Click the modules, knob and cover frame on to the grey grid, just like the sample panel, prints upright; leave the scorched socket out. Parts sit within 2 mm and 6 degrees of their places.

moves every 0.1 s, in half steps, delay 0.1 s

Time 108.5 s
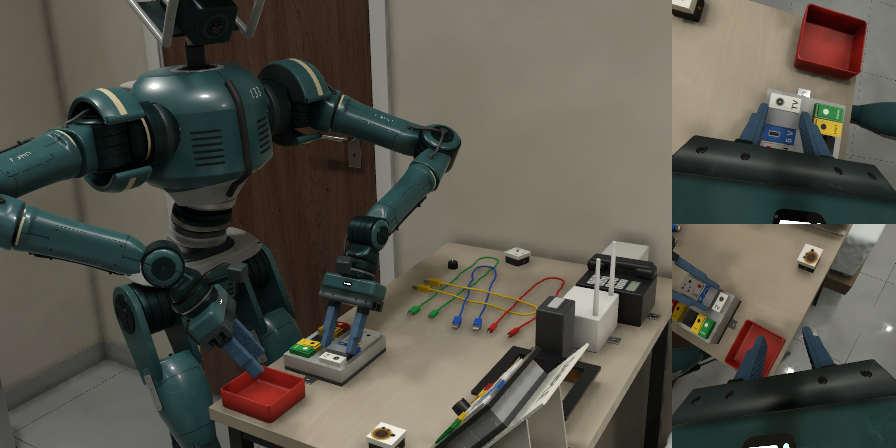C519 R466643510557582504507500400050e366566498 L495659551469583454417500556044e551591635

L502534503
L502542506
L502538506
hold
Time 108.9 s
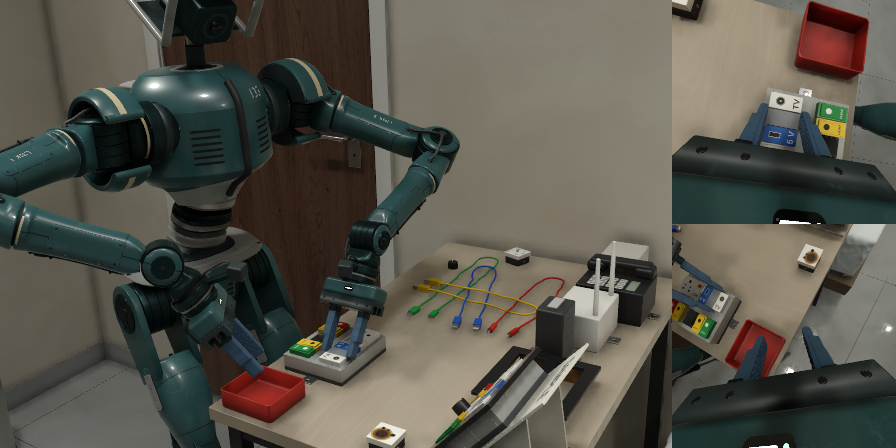C519 R466642510558582504507500400050e366566498 L495661550468581452417500556044e551592636

hold
L502536506
L501526504
L500514503e499496488
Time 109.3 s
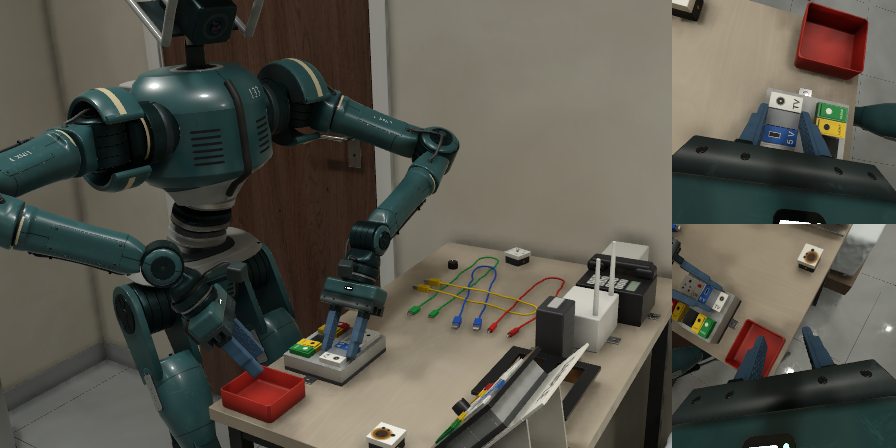C519 R466643510557582504507500400050e366567498 L495661550468581452417500556044e551592636

L501508502
L500504500
L500502500
hold
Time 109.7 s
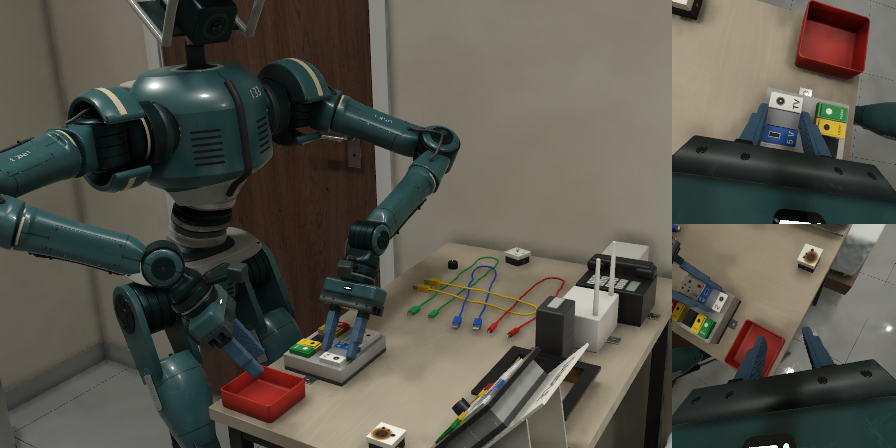C519 R466643510557582504507500400050e366566498 L495661550469582453417500556044e551591635

hold
L500500500
L500498500503500500510
hold
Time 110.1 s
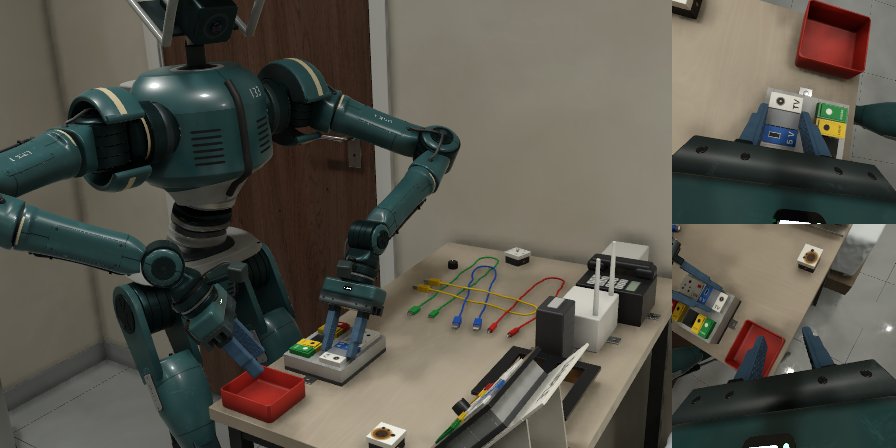C519 R466643510557582504507500400050e366566498 L495661550469583453417500556044e551591635

hold
hold
hold
hold
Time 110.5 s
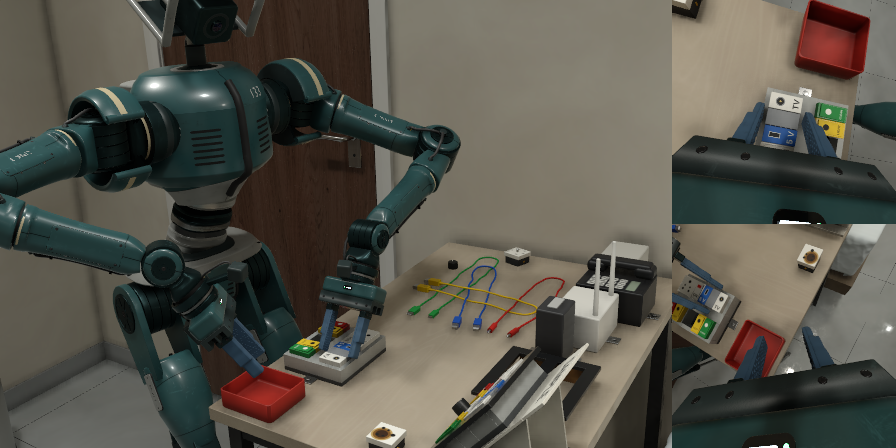C519 R466643510557582504507500400050e366566498 L495660550469583454417500556054e551591635

L500484500
L501464502
L505434504500496500500
L513416508500492500504
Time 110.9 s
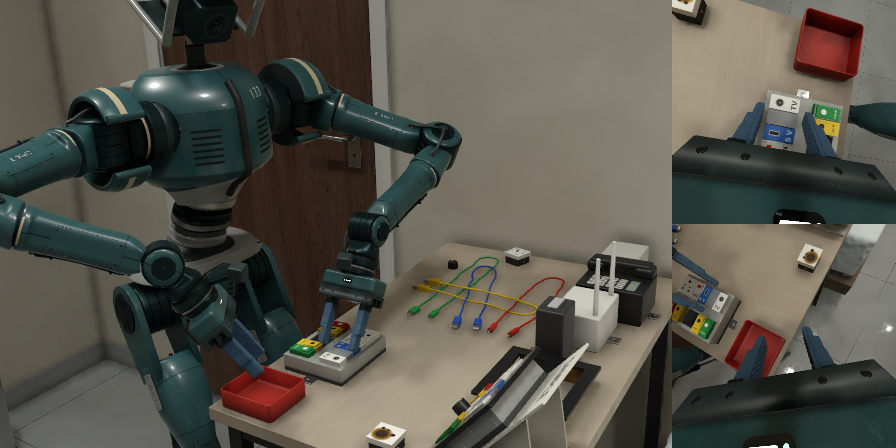C519 R466643510557582504507500400050e366566498 L495653551469583454417500555054e552587636

L530416517500482500500
L548434532500474500504e517460557
L561462542498466501500
L566486546498462501500
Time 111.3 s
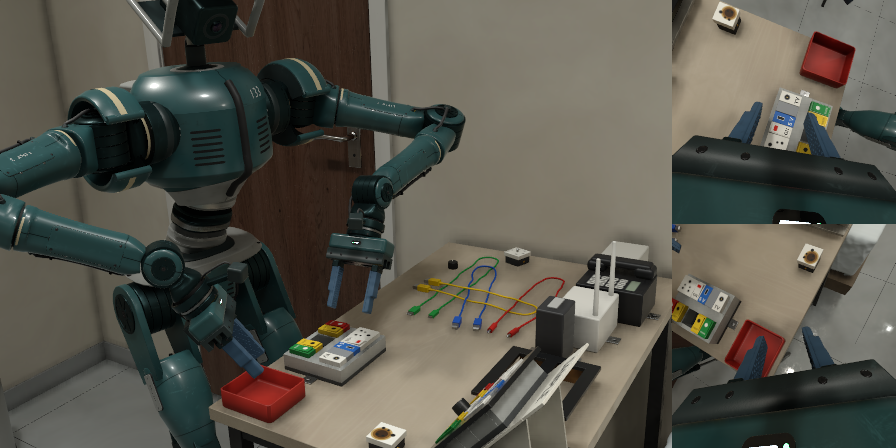C519 R466643510557582504507500400050e366566498 L504639557477583449408500540059e556580647

L567500547500460500500
L569500546500460500500
L570502548500460500500
L570500548500460500500
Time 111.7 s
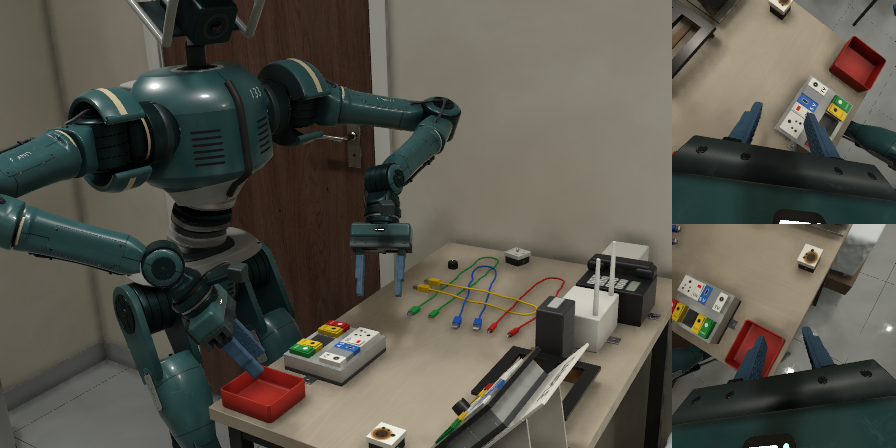C519 R466643510557582504507500400050e366566498 L519639566493583444401499512059e555579663

L570502548500460500500e488484561
L569500546499460498500
L569500546499460498500
L568500549500460500500
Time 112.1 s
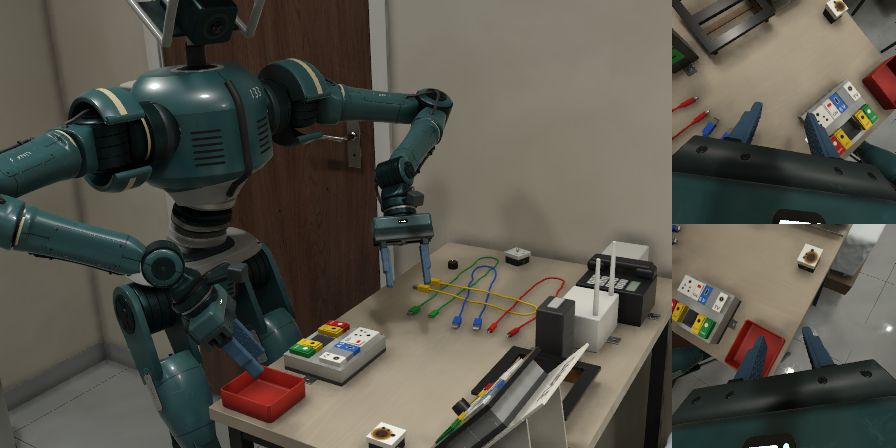C519 R466643510557582504507500400050e366566498 L533639576509582444401500483059e552577676

L570500548500462500500
L570502548502462499500
L570500548502460499500
L570500548500460500500
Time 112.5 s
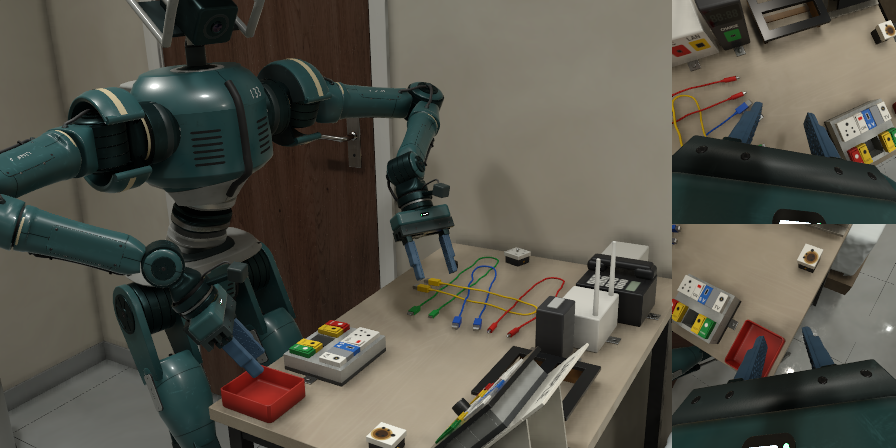C519 R466643510557582504507500400050e366566498 L548639586524583449410500457059e548574685

L568500549499460498500
L567500550499460498500
L562500554500460500500
L557500557500460500500
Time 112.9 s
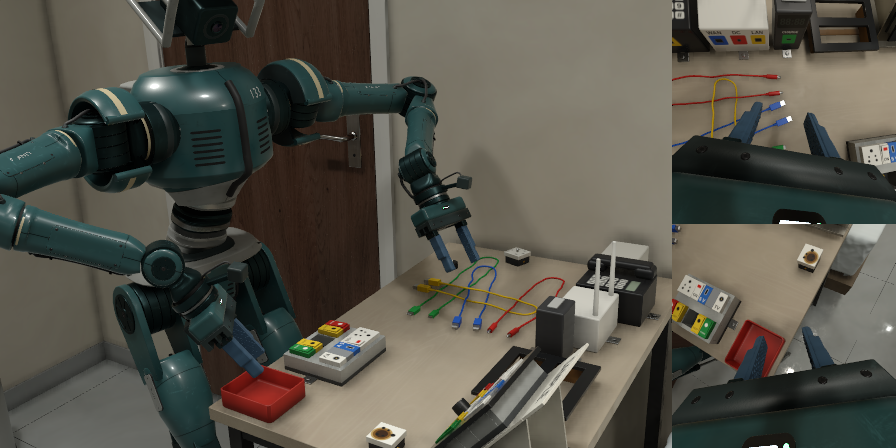C519 R466643510557582504507500400050e366566498 L561639596538582458426499433059e545572691

L552500564502460499500
L547500567502460499500
L542500571499460498500
L539500573499460498500
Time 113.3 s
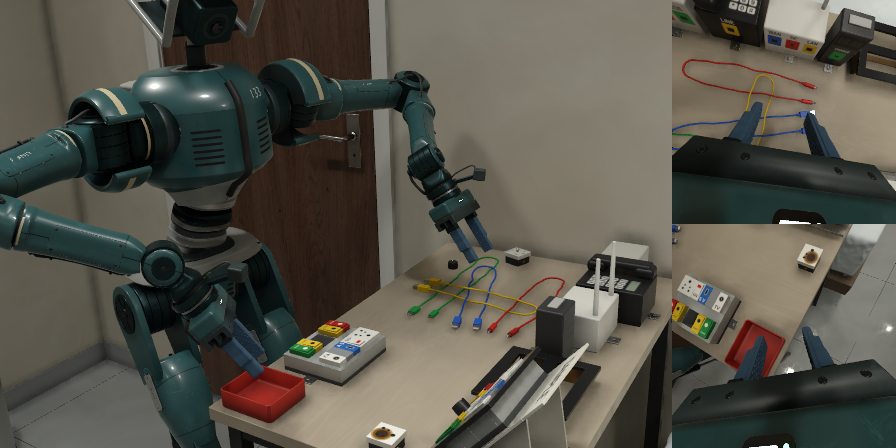C519 R466643510557582504507500400050e366566498 L572639610548582470448499414059e541569697

L536500576502460499500
L537500577502460499500
L539500576500460500500
L539500576500460500500
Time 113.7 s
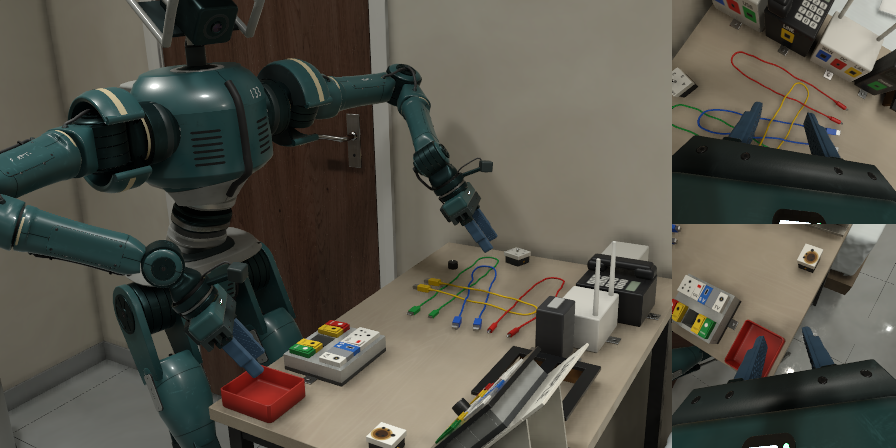C519 R466643510557582504507500400050e366566498 L580639626555582485475500403059e537565702

L536500576500462500500
L536500576502460499500
L536500576502460499500
L537500574502460499500
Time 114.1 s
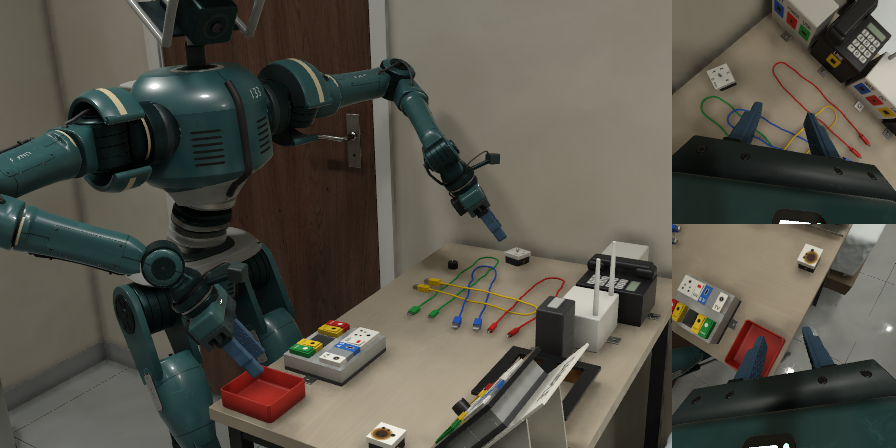C519 R466643510557582504507500400050e366566498 L587639641557582502503500400059e534563705

L537500577500460500500
Re501500502 L537500574499460498500e492502509
L536508576502460499500
L537520577502462499500
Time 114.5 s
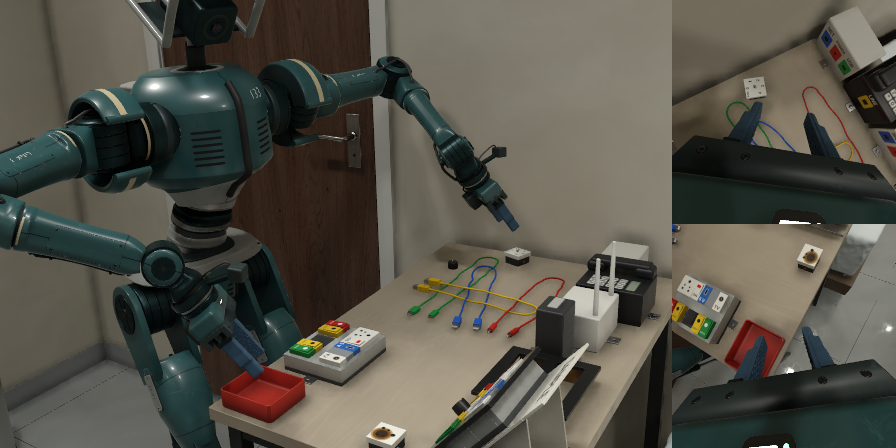C519 R466643510557582504507500400050e366566498 L595640657555582518532500405059e533562706

L536538576502462499500
L535552571502462499500
L528558559500468500500
L520554545500478500500
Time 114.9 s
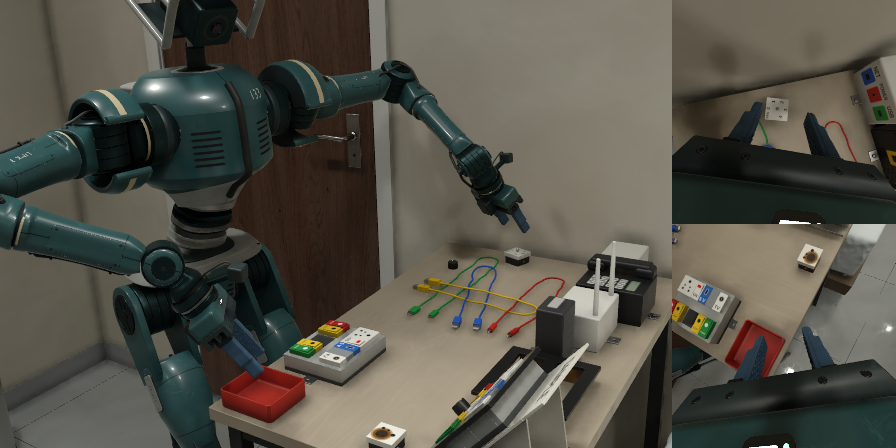C519 R466643510557582504507500400050e366566498 L603650671548582532555500417059e536565703

L511540524500488500500
L503526508
L500512500
hold
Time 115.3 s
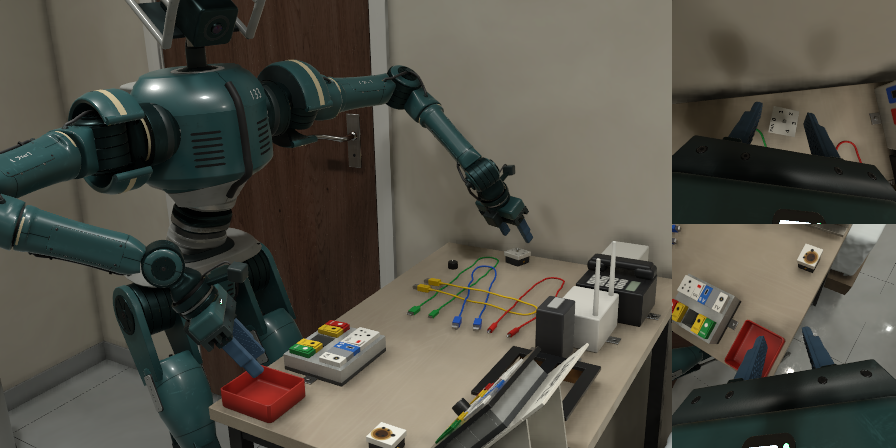C519 R466643510557582504507500400050e366566498 L604656674546582534560500420059e538567701

L500500500
hold
hold
hold
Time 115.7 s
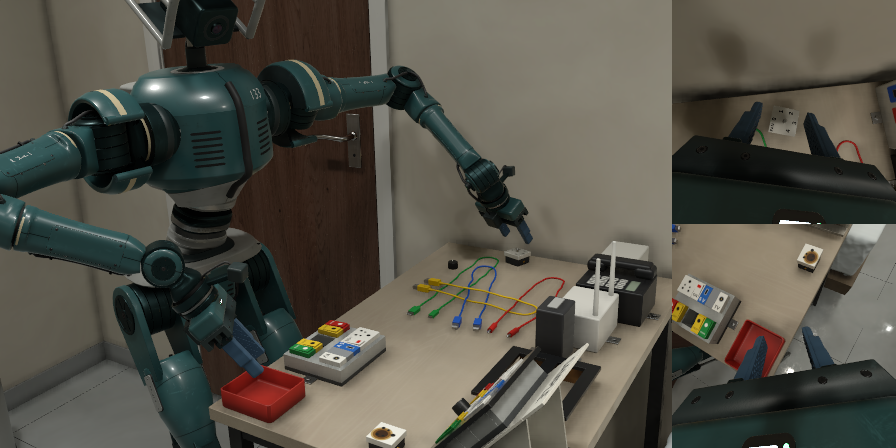C519 R466643510557582504507500400050e366566498 L604656674546582534560500420059e538567701

L502506496
L504516492
L504528492
L504534495502502499500
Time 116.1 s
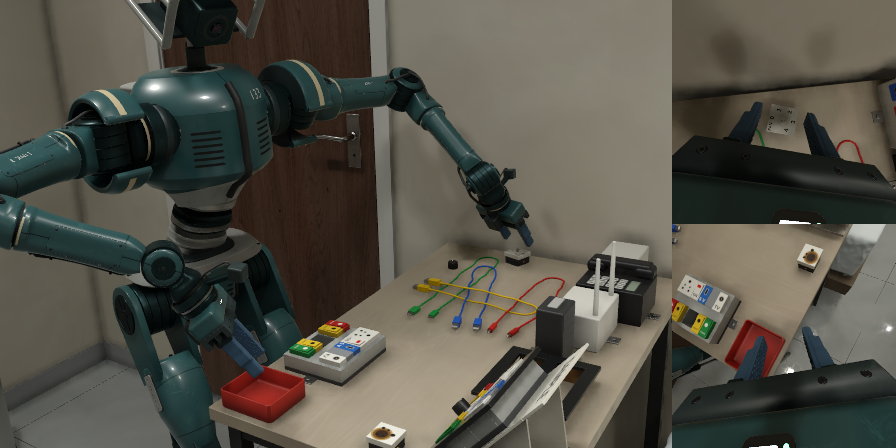C519 R466643510557582504507500400050e366566498 L605659673546582534560500420059e539569699

L502530496e514506485
L499522498
hold
hold
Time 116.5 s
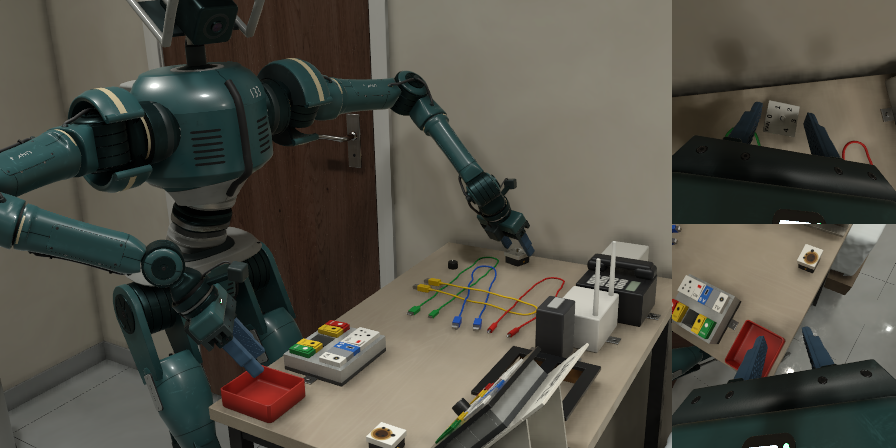C519 R466643510557582504507500400050e367566498 L605664673547581535559500419059e541570696

L500500500
L500500500500500500460
L502500499500500500460
L502500499500500500460
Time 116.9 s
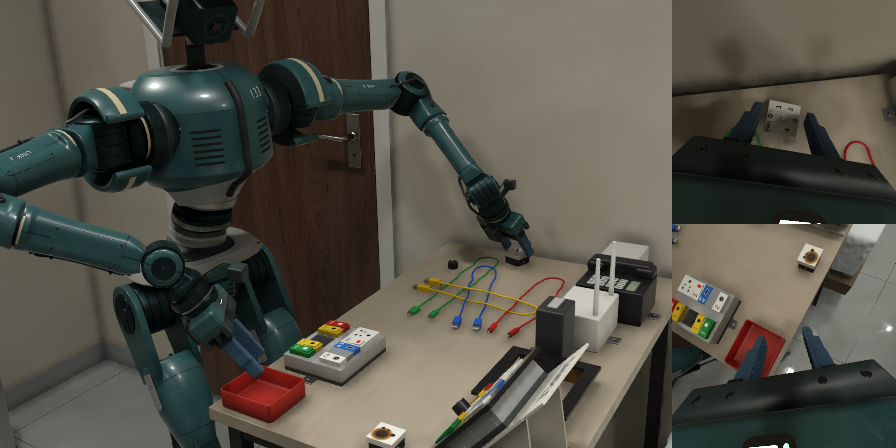C519 R466643510557582504507500400050e367566498 L605664673547581534559500419050e541570696

L500500500500500500460
L500500500500500500490
L500500500500500500490
L500500500500500500490
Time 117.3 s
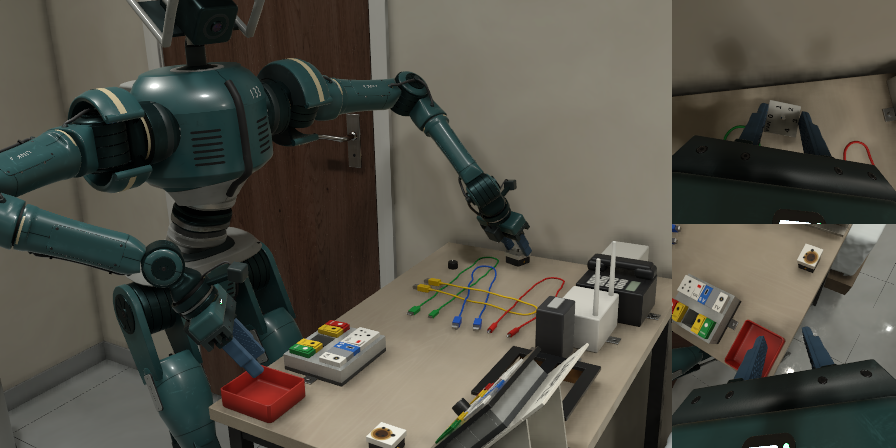C519 R466643510557582504507500400050e367566498 L605664673547581535559500419044e541570696

hold
hold
hold
hold
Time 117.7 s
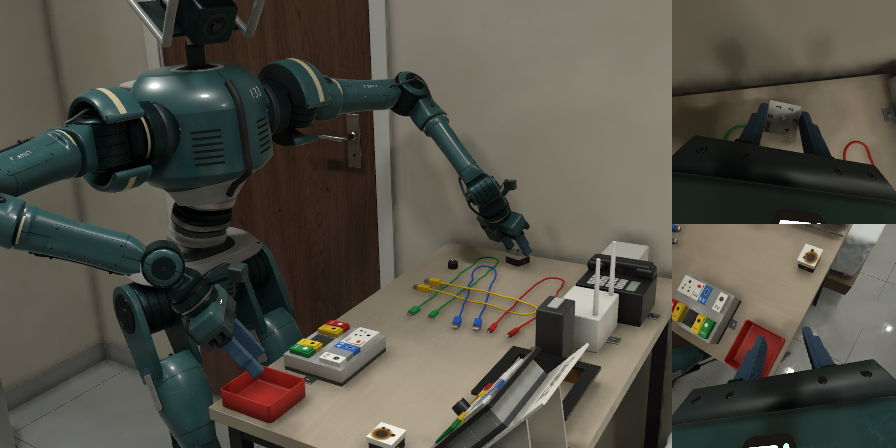C519 R466643510557582504507500400050e367566498 L605664673547581535559500419044e541570696

L500484500
L499466498
L498442494498502501500
L495432484498506501500
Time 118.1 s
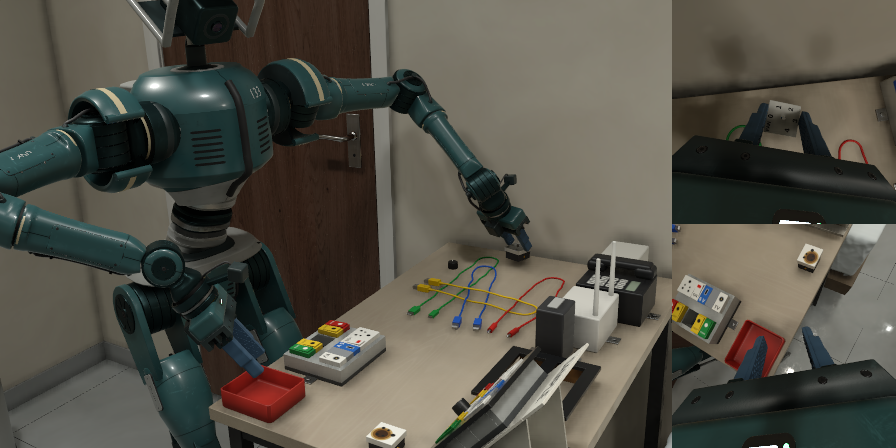C519 R466643510557582504507500400050e367566498 L605657672547582534558500419044e539568699

L489444461500516500500
L481468440500528500500
L476488423500536500500
L476496416500538500500
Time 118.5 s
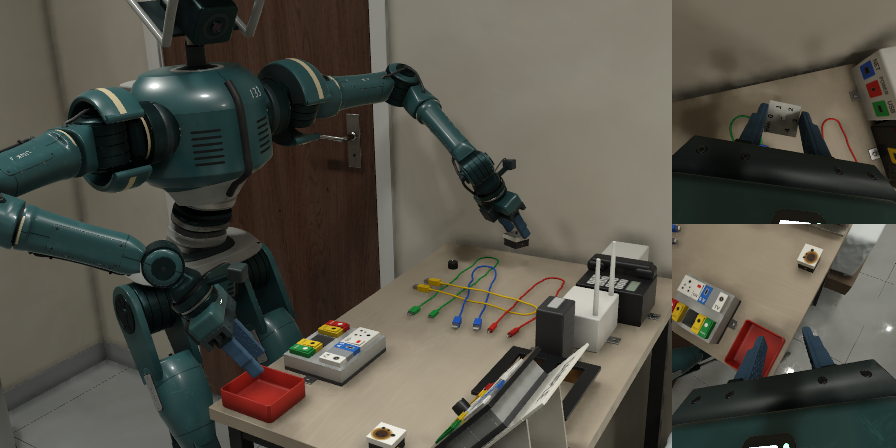C519 R466643510557582504507500400050e367566498 L601649661552582525543500410044e537566701

L473500413500540500500
L472502411500540500500
L472502411500540500500
L473502413498540501500
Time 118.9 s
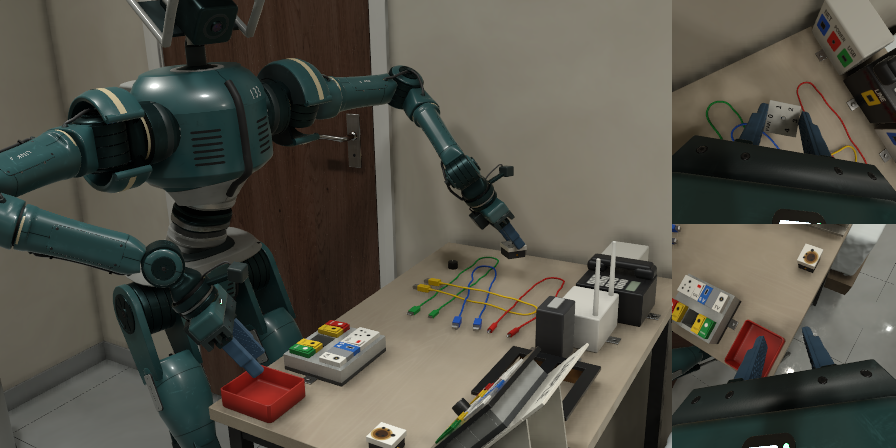C519 R466643510557582504507500400050e367566498 L595649643557581510516500401044e540568699

L473500413498540501500
L470500413500540500500
L472500411500540500500
L473500413500540500500
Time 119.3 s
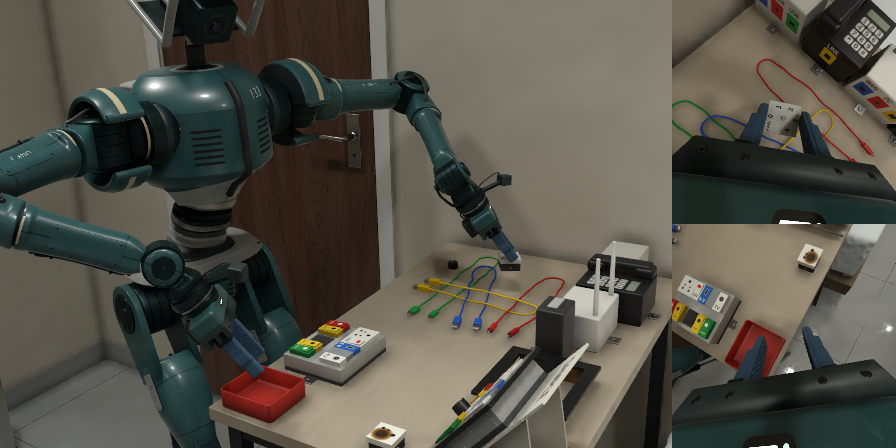C519 R466643510557582504507500400050e367566498 L589649625558581493487500401044e543571694

L473500413498540501500
L470500413498540501500e519510469
L472500411500540500500
L472500414500540500500
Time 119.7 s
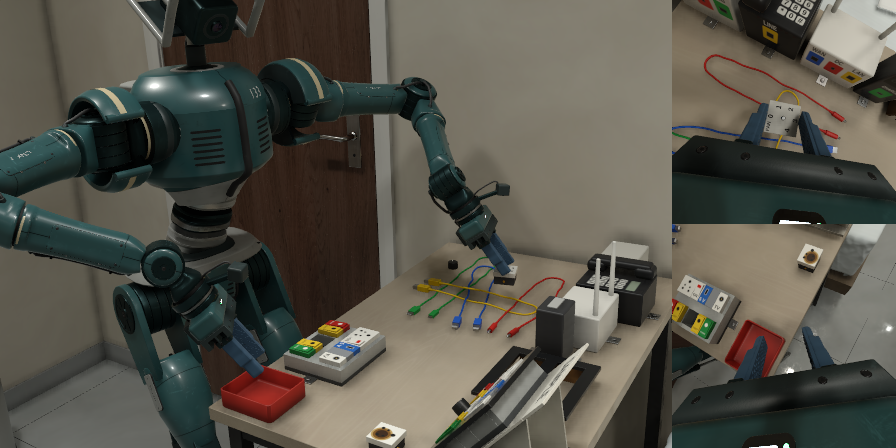C519 R466643510557582504507500400050e367566498 L583649607553581477460500409044e547573688

L470502418500540500500
L468500422500540500500
L458500429500540500500
L448500439498540501500
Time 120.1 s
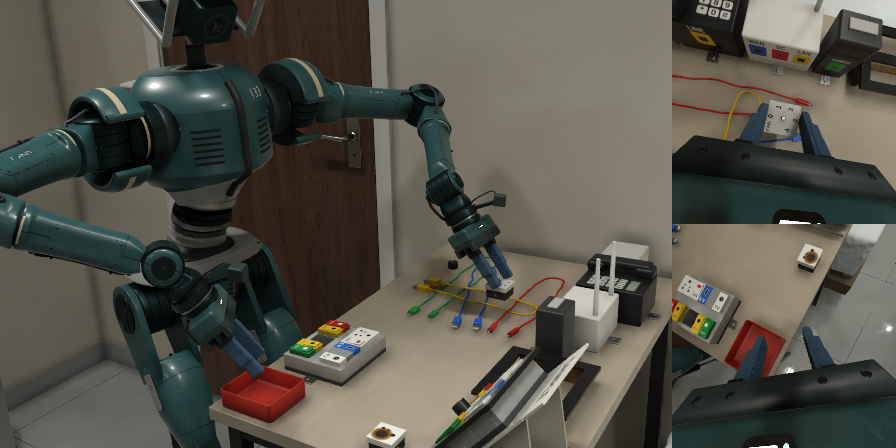C519 R466643510557582504507500400050e367566498 L576649591544581463435500424044e550576681

L436500453498540501500e507498482
L428500463500540500500e505498486
L420498469500540500500
L413502477501540502500
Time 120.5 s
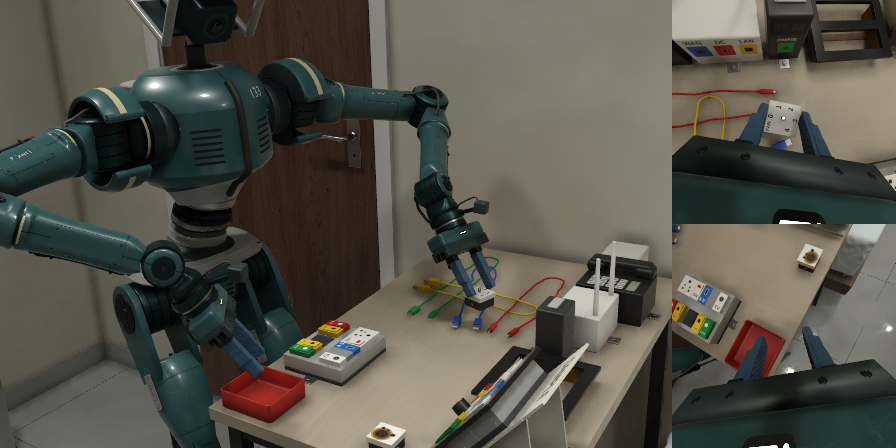C519 R466643510557582504507500400050e367566498 L561649582532581451416500446044e551576678

L411500481501540502500
L410500482500540500500
L410500482498540501500
L411500481498540501500
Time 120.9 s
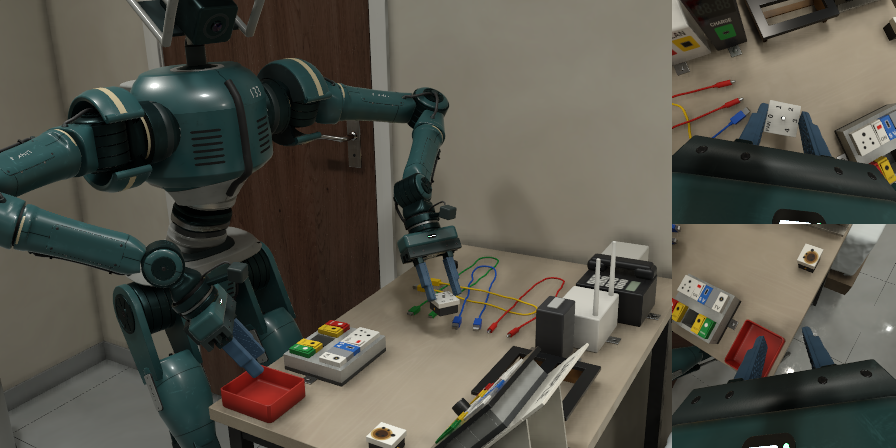C519 R466643510557582504507500400050e367566498 L542649579517581444404500472044e551578677

L411500481501540502500e510502473
L411500481501540502500
L410500479500540500500
L409500480500540500500
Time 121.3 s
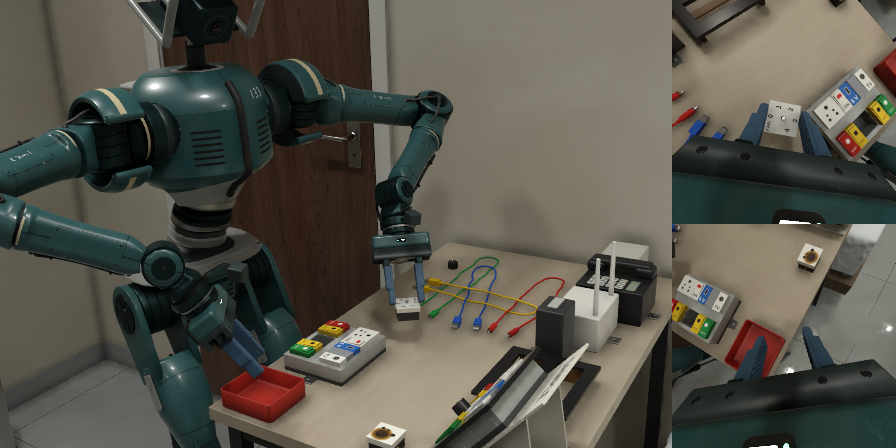C519 R466643510557582504507500400050e366566498 L524649575500581442400500500044e553579671

L411500481500540500500
L411500481500540500500e511506447
L411500481500540500500
L411500481500540500500
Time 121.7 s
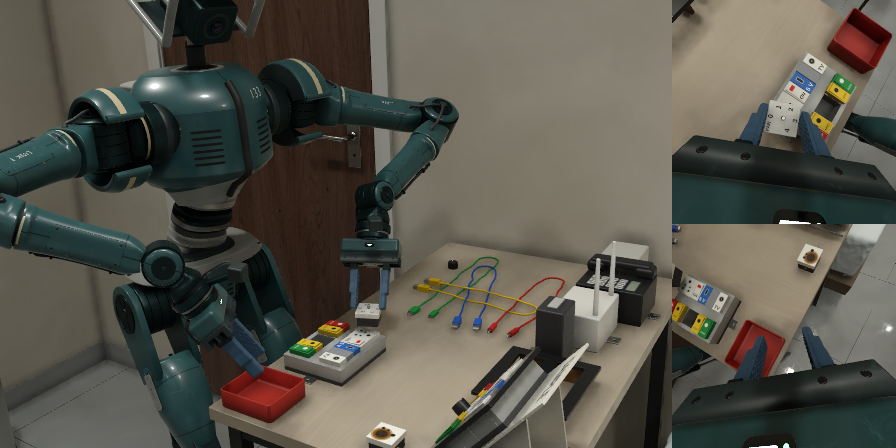C519 R466643510557582504507500400050e367566498 L505649571484582444404501529044e555581660

L414500481501540502500
L420500482501538502500
L435506486500530500500e501504440
L456510490498520501500
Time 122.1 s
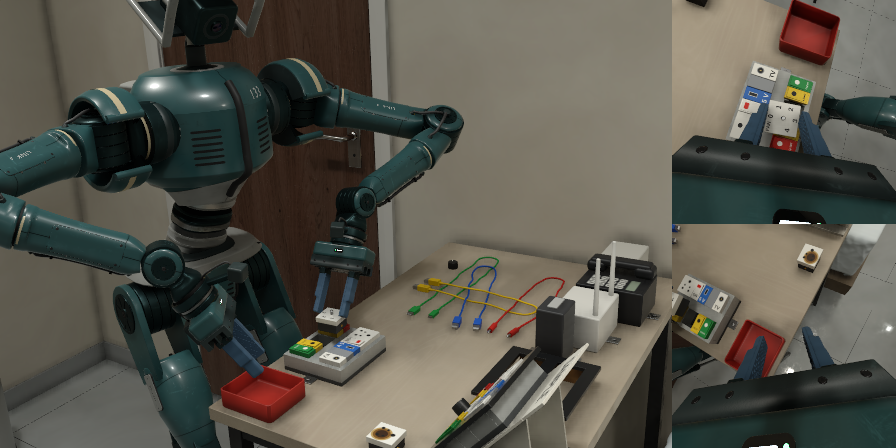C519 R466643510557582504507500400050e367566498 L489650567470582451415500553044e555583646

L476512495
L492510499500502500500
hold
hold
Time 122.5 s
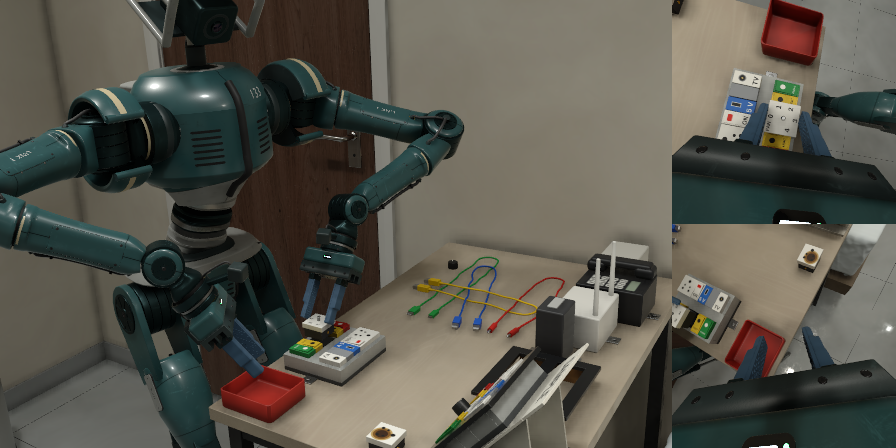C519 R466643510557582504507500400050e367566498 L486652567468581452417500556044e554585644

hold
hold
hold
hold
